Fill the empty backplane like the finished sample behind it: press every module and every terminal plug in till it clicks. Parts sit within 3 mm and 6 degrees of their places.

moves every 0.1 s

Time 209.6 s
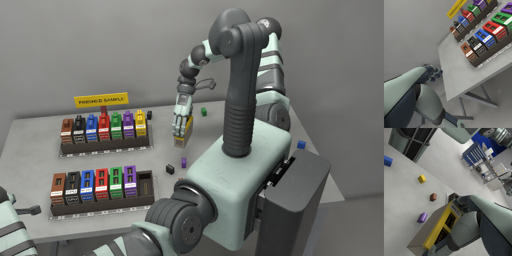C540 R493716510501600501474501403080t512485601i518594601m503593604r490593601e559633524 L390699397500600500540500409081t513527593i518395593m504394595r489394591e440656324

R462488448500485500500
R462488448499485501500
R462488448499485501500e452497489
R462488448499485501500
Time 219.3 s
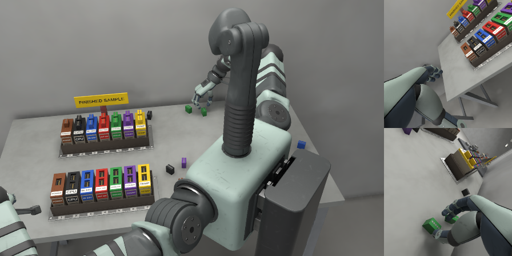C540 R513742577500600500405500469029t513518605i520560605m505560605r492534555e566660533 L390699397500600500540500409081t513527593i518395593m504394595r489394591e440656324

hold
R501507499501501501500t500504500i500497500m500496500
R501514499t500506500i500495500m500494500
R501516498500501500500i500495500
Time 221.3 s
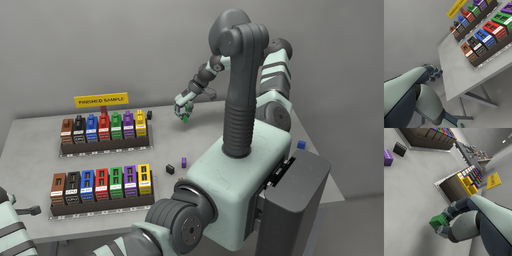C540 R491734547500600500403500474011t513526605i520551605m506550606r492534550e571654531 L390699397500600500540500409081t513527593i518395593m504394595r489394591e440656324

R462486446t501512496r500501498
R462486446500502501500
R462487446500502500500
R462487446500502500500
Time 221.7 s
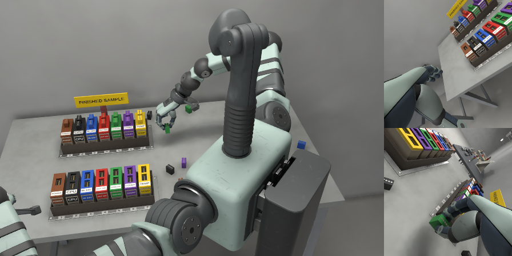C540 R475728524500600501403500477011t513526604i520551605m506550606r492535548e562648530 L390699397500600500540500409081t513527593i518395593m504394595r489394591e440656324

R463487447499502500500m499492496r500501499e459485497
R463486447499502501500e456486494
R463487447500502501500e452484489
R463487447500502500500e448483483
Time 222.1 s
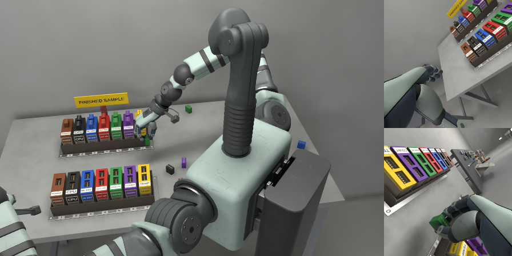C540 R459723502500600501402500480011t514526604i520550605m505549605r492536547e544641527 L390699397500600500540500409081t513527593i518395593m504394595r489394591e440656324

R463486446500503500500e448484478
R463486447
R463489447499502501500
R465494449499502501500
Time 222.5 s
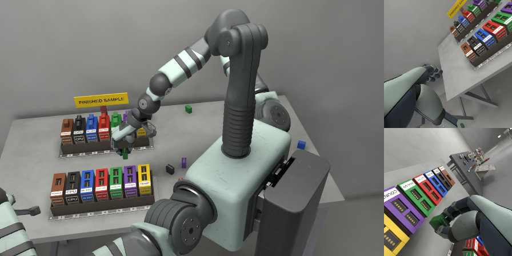C540 R443718480500600500401500483011t514526604i520550605m505549605r492536547e522634516 L390699397500600500540500409081t513527593i518395593m504394595r489394591e440657324

R474504461
R485512476500501500500
R494510490
hold
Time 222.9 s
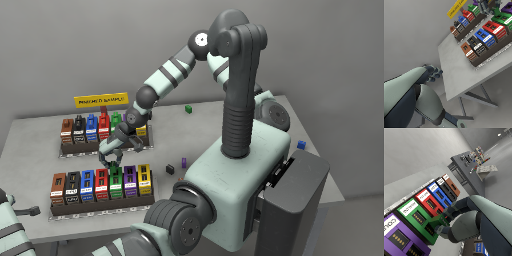C540 R437722471501600500401501485011t514526604i520550605m505549605r492536547e510635508 L390699397500600500540500409081t513527593i518395593m504394595r489394591e440656324

R502500501500500501500
hold
hold
hold
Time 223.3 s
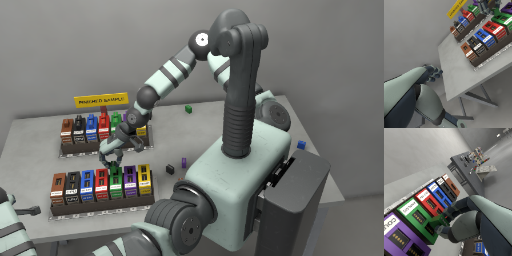C540 R437722471500600500401500485011t514526604i520550605m505549605r492536547e510636508 L390699397500600500540500409081t513527593i518395593m504394595r489394591e440656324

hold
R502499501
R502499502t499512497i499495499
hold
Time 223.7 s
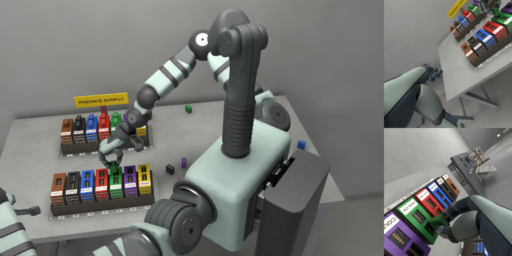C540 R437722471500600500401500485011t513526605i520550605m505549605r492536547e510636508 L390699397500600500540500409081t513527593i518395593m504394595r489394591e440656324

hold
hold
R503502501501499501500
R504505502503498502500
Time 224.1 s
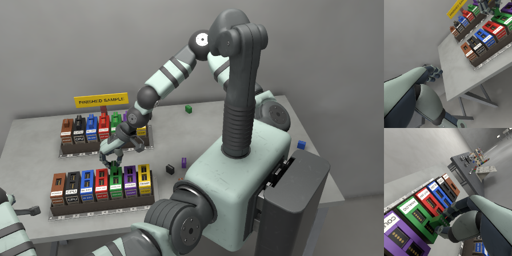C540 R438723472499600501401500484011t513526605i520550605m505549605r492536547e511636508 L390699397500600500540500409081t513527593i518395593m504394595r489394591e440656324

R504507502502498502500
R502508501
R501507501
R501505500
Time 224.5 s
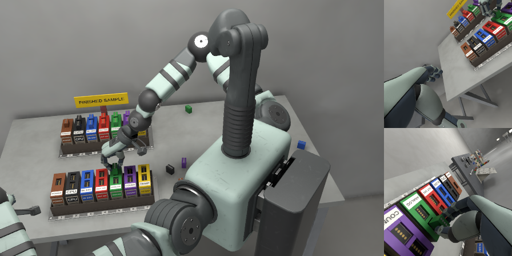C540 R438726472498600502402498482011t513526605i520550605m505549605r492536547e510637509 L390699397500600500540500409081t513527593i518395593m504394595r489394591e440656324

R502505500
R502505500
hold
hold
hold
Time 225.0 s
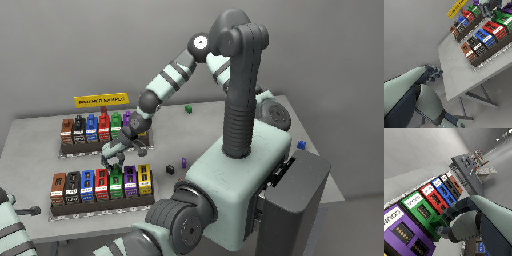C540 R438727472498600502402498483011t513526605i520550605m505549605r492536547e509638509 L390699397500600500540500409081t513527593i518395593m504394595r489394591e440656324

R501504500501500499500t503525490i498490496m499487493r500500501
R501505500502501499500t506539478i497482492m498480488
R502507500t508546468i496478488m498476484
R502511500
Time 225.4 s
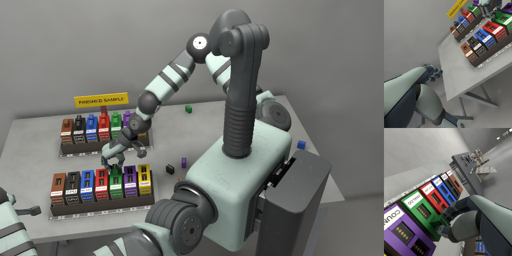C540 R438727472498600504401499484009t513527604i520549605m506549604r492536548e508638508 L390699397500600500540500409081t513527593i518395593m504394595r489394591e440656324

R502515500r500500499
R502517500t508545468i495478488m498477486e494514503
R502517499
R502513501
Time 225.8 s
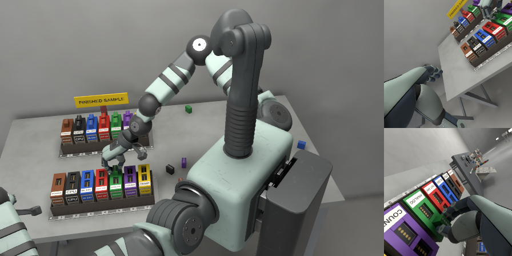C540 R438729472497600504401498484009t512527604i520548604m505548604r492536547e508640509 L391699397500600500540500409081t513527593i518395593m504394595r489394591e440656324

hold
hold
R502507501t503527488i498488495m499488494
R502501501t500501500i500500501m500499500
R502501501t500499500i500501500m500501500
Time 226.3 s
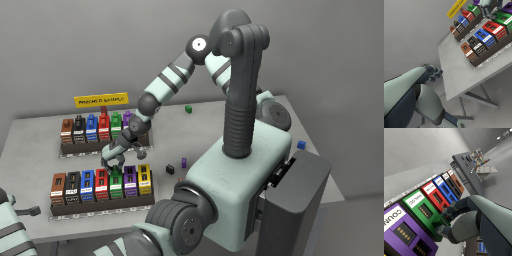C540 R437729472499600504401499483012t512524605i521549605m505549604r492536547e508640509 L390700397500600500540500409081t513527593i518395593m504394595r489394591e440656324

R502501500
R503500500t500501499i500501499m500501500
R503499500i500501500m500501500
Rt500497499i500505500m500505500
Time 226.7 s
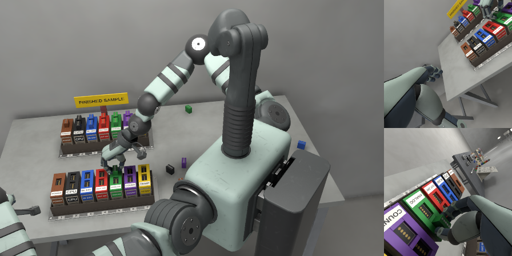C540 R438729472499600504401499483015t512524604i521551605m505551605r492536547e508639509 L390699397500600500540500409081t513527593i518395593m504394595r489394591e440656324

R502496501t500493500i500510500m500510500r500499504
R503485503500502500500i499510500m500510500r500498505
R506474507500505500500t500496501i499506501m500505501r500498506
R513474521500514501500t500499501i500501501r500499505
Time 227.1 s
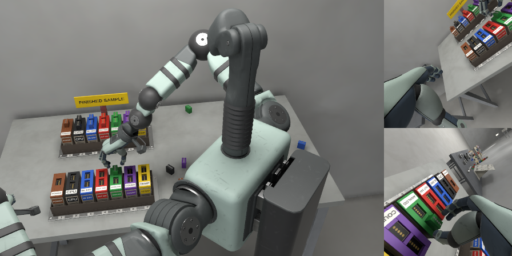C540 R439722474499600504401499489031t512517604i520561605m505561605r492534553e511635509 L390699397500600500540500409081t513527593i518395593m504394595r489394591e440656324

R521482536499524500500t500501500
R527495549499533500500i500499500
R530506555500537500500e513499509
R531512556500538500500
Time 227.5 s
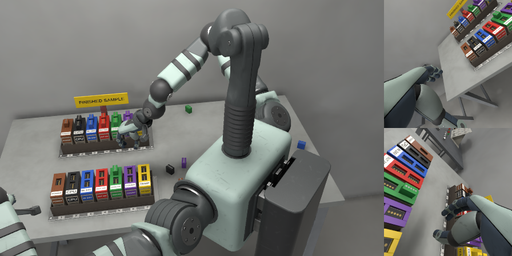C540 R450721494501600503406499535029t512519604i520560606m505560605r492533555e519631512 L390699397500600500540500409081t513527593i518395593m504394595r489394591e440656324

R531514556500538500500
R531513556500538501500
R531512556500538501500
R531512556500538501500
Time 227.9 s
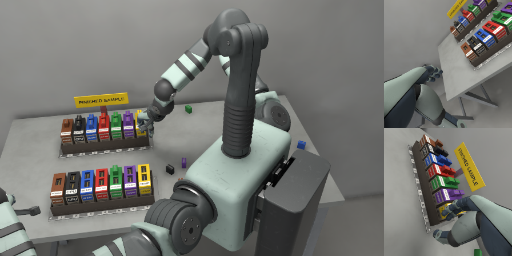C540 R462727518502600502439499579029t512519604i520560606m505560605r492534555e522633515 L390699397500600500540500409081t513527593i518395593m504394595r489394591e440656324

R531513556500538501500
R532513556500538501500e501516510
R532513555499538501500e501519511
R532513555500538501500e499520510
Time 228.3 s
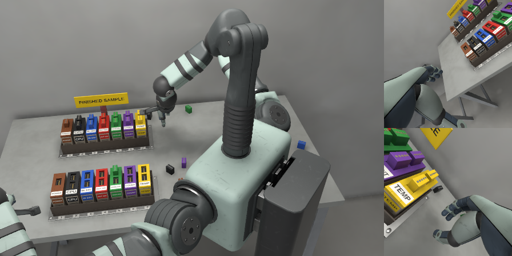C540 R475732541501600500490500599029t512519604i520560606m505560605r492534555e523639519 L390699397500600500540500409081t513527593i518395593m504394595r489394591e440657324

R532512556500538501500
R531513556500538501500e491519504
R531513556500538501500e485520501
R531512555501538500500e480525498
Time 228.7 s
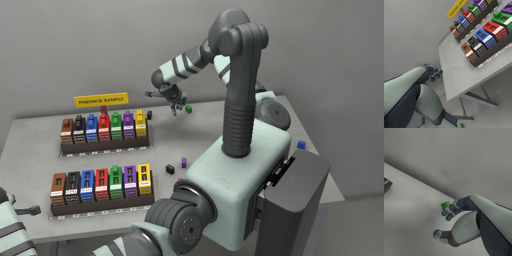C540 R487738565501600499544500590029t512519604i520560606m505560605r492534555e520646521 L390699397500600500540500409081t513527593i518395593m504394595r489394591e440656323

R530511553501536501500e476532497
R524509545501530501500e476537495
R518506534501522501500e480538495
R510503518501512501500
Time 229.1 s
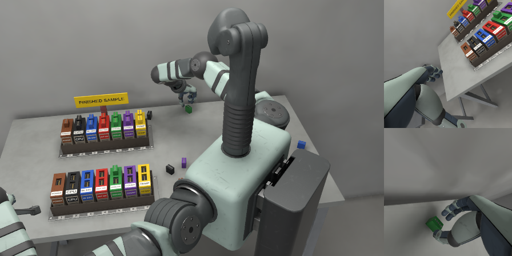C540 R497742582500600500576500565029t512519604i520560606m505560605r492534555e512660520 L390699397500600500540500409081t513527593i518395593m504394595r489394591e440656323

hold
hold
R502499499500500500500
hold
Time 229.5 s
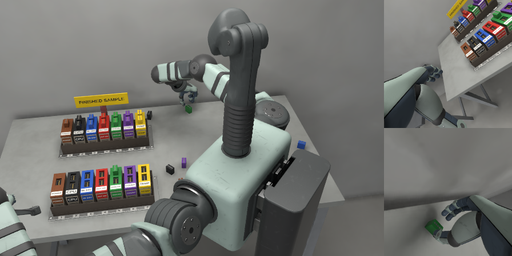C540 R497742582500600500577500564029t512519604i520560606m505560605r492534555e511662520 L390699397500600500540500409081t513527593i518395593m504394595r489394591e440657323

hold
hold
hold
R502499498
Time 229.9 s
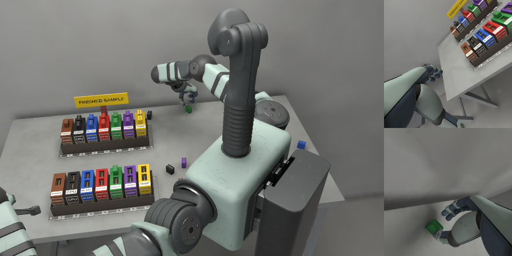C540 R497742583500600500577500564029t512519604i520560606m505560605r492534555e511662520 L390699397500600500540500409081t513527593i518395593m504394595r489394591e440657323

hold
hold
hold
R504508498t500503500i500496500m500496500
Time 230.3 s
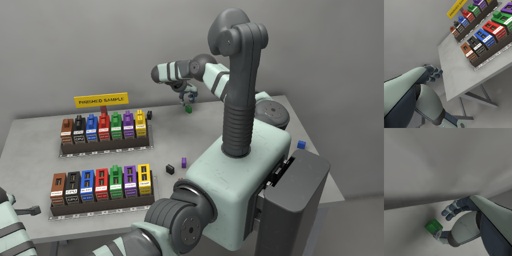C540 R497742582500600500577500564029t512519604i520560606m505560605r492534555e511662520 L390699397500600500540500409081t513527593i518395593m504394595r489394591e440657323

R507516497500499500500t500504500i500494500m500495500
R506518497t500504500i500494500m500494500
R504514499t500504500i500494500m500494500
R502508500t500504501i500494500m500494500
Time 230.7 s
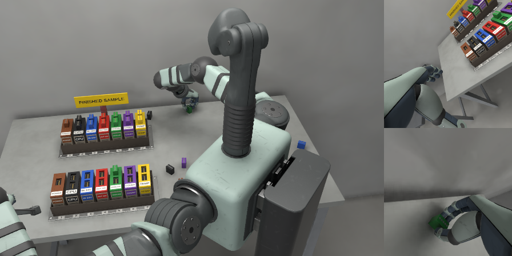C540 R498749581500600500576500565016t512523604i520552606m505553606r492534555e512665521 L390699397500600500540500409081t513527593i518395593m504394595r489394591e440657323

Rt500504501i500494500m500494500
R501499499t500505500i500494500m500494500
Rt501504499i500497499m500498499
Rt501509497i499496498m500497498r500500499
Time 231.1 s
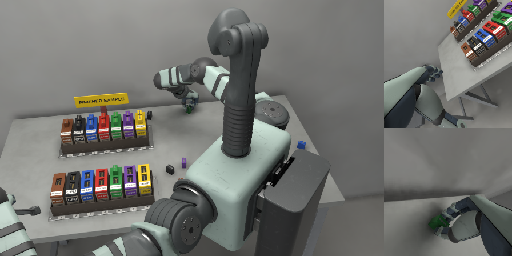C540 R498749581500600500576500565013t512524605i520549606m505550606r492534555e512665521 L390699397500600500540500409081t513527593i518395593m504394595r489394591e440657323

Rt501513496i499495498m499496497r500500497
R501498499t501514496i499495498m499495497
R499488494500496500500t501512496
R495478486500491500500i498494497r500500498
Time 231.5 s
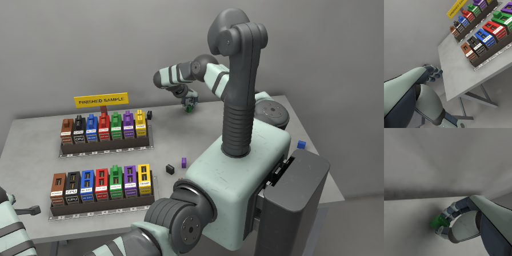C540 R497746580500600500574500568011t512526604i520549606m505550605r492534552e513663521 L390699397500600500540500409081t513527593i518395593m504394595r489394591e440657323

R488475472500483500500r500500498
R481477459500475500500e516460499
R477480450500470500500i499494498r500500498
R475484446500467499500
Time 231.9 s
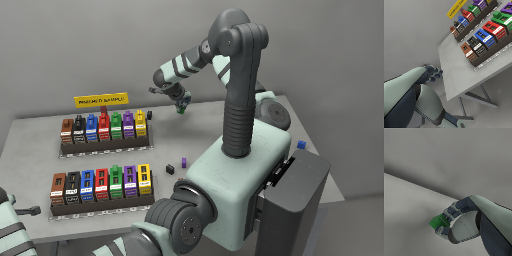C540 R489737563500600501544500590011t512526604i520550605m505550605r492534550e519646521 L390699397500600500540500409081t513527593i518395593m504394595r489394591e440657323

R473488444500465499500
R473488444499465500500r500501498
R473488444499465500500
R474488444499466500500
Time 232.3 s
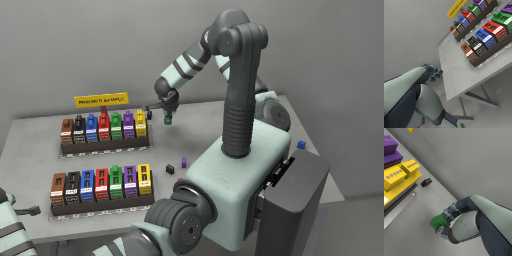C540 R477732539500600501494499600011t512526604i520550605m505550605r492534548e520635515 L390699397500600500540500409081t513527593i518395593m504394595r489394591e440656324

R474488444499465500500e499485489
R474487445500465500500r500501499e499487490
R474487445500465500500e497489489
R473487445500466500500e496490489
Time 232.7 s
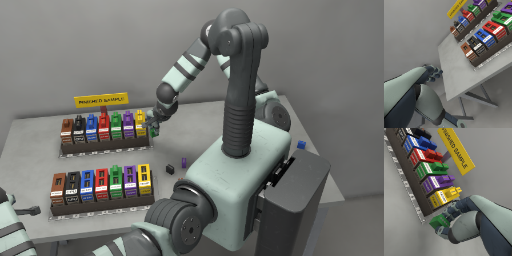C540 R466727516500600501446499584011t512526604i520550605m505550605r492535547e519628510 L390699397500600500540500409081t513527593i518395593m504394595r489394591e440656324

R473487445499466500500
R473487445499465500500
R474487445499465500500
R474487445500465500500
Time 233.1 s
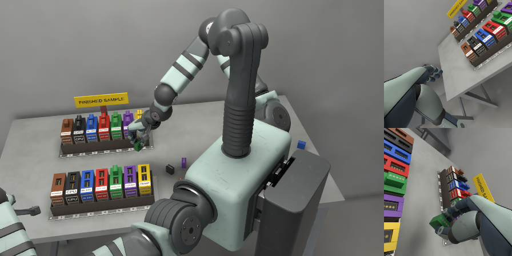C540 R454721493500600500412500548011t512526604i520550605m505550605r492535547e518625506 L390699397500600500540500409081t513527593i518395593m504394595r489394591e440656324

R473487445500465500500
R473487445500465500500e489504494
R475492448499467500500
R478498453499470500500
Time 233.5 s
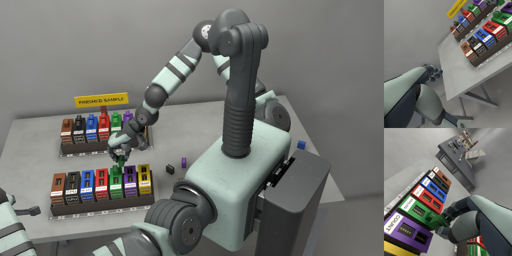C540 R443717470500600500400500501011t512526604i520550605m505550605r492535547e514626503 L390699397500600500540500409081t513527593i518395593m504394595r489394591e440656324

R485509466500478500500
R492519481500488501500
R498517493500495501500
R501508499
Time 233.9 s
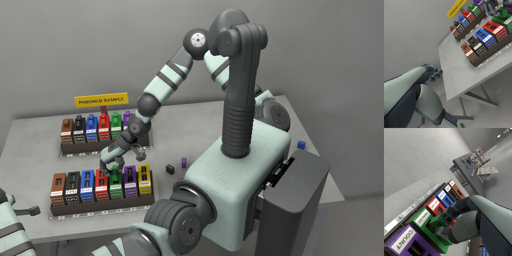C540 R439723463500600500401500484011t512526604i520550605m505550605r492535547e507631501 L390699397500600500540500409081t513527593i518395593m504394595r489394591e440656324

hold
hold
hold
hold
R501499501
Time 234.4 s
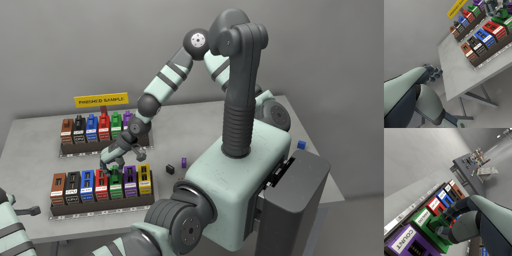C540 R439723463500600500401500484011t512526604i520550605m505550605r492535547e507631501 L390699397500600500540500409081t513527593i518395593m504394595r489394591e440656324

R501499502
hold
hold
hold
R501502501499501501500
